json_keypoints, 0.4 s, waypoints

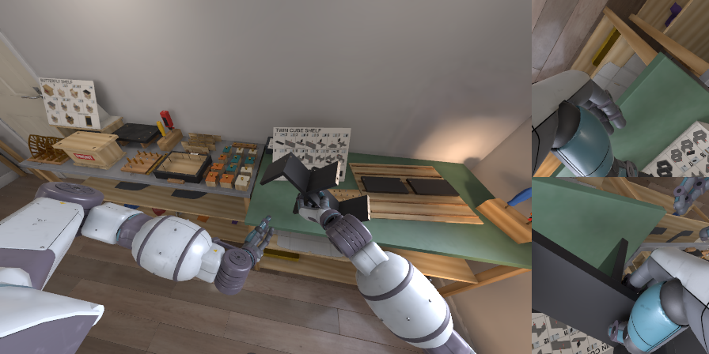R 602 -94 230, 100 -3 -1, 2 73 -68, 9, tips 23 44 152, 34 72 155, 5 75 155. L 483 69 131, 94 -35 -1, 1 0 100, 51, tips 21 -22 153, 30 -93 155, 6 -93 155. Base. Camera 131 14 755, 70 12 -71, 17 -99 0
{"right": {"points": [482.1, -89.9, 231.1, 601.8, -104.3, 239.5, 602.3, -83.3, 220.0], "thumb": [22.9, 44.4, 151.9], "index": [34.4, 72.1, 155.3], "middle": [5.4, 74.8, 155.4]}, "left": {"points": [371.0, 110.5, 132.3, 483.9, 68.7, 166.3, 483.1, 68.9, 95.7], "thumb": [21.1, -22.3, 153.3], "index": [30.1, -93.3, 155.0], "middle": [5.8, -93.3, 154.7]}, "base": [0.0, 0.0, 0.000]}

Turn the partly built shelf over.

{"right": {"points": [482.3, -90.4, 217.6, 602.2, -98.7, 224.2, 602.2, -88.7, 206.9], "thumb": [22.7, 73.5, 139.9], "index": [29.5, 49.0, 146.3], "middle": [6.5, 60.1, 148.4]}, "left": {"points": [370.5, 110.6, 132.6, 483.4, 68.7, 166.5, 482.7, 68.9, 96.3], "thumb": [21.4, -23.0, 153.4], "index": [30.2, -93.5, 155.0], "middle": [5.8, -93.4, 154.7]}, "base": [0.1, -0.1, 0.000]}
